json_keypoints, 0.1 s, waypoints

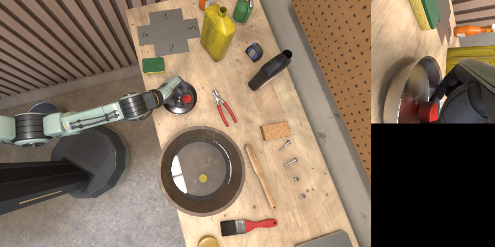R 605 -531 41, 19 -66 -73, 95 32 -4, 21, tips 19 27 149, 20 80 150, 8 54 76, -13 52 67. Camera 391 -636 768, 16 7 -98, 49 -87 2
{"arm": {"points": [581.9, -451.9, 128.7, 585.8, -537.5, 42.2, 624.4, -524.4, 40.7], "thumb": [19.3, 27.4, 149.0], "index": [20.2, 80.0, 150.2], "middle": [8.2, 54.5, 75.7], "ring": [-13.4, 52.1, 67.4]}}

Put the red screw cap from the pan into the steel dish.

{"arm": {"points": [581.8, -452.2, 121.5, 593.2, -535.2, 34.8, 617.0, -527.1, 33.8], "thumb": [20.5, 38.8, 147.0], "index": [22.3, 68.6, 147.7], "middle": [8.2, 53.7, 76.2], "ring": [-13.4, 52.2, 67.5]}}
